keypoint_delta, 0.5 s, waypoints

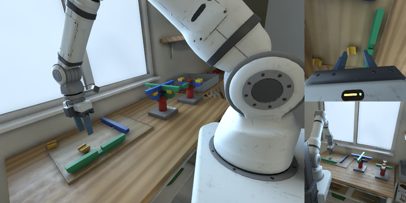R -295 270 487, 0 100 1, 86 0 -51, 47. Base. Camera 371, -4 35 94, 99 11 0

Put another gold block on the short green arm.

R475530490498501500497501498 B500500500
